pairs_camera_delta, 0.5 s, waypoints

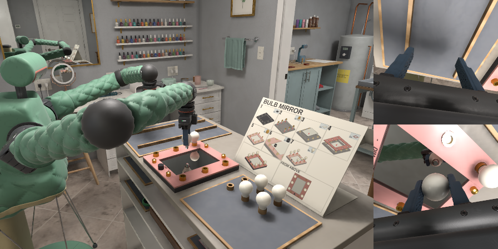R 0 67 1134, 2 94 34, 16 -34 93, 43. L -181 -54 1364, 2 94 35, 53 29 -80, 78. Base. Camera 552, -2 -94 -35

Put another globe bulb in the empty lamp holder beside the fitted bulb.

R: position x=-48 y=-9 z=+45 rotation rx=-1.0 ry=-58.8 rz=-21.2 grip=-5 | L: position x=+0 y=+0 z=+0 | base forward=+0 left=+0 turn_left=+0.0
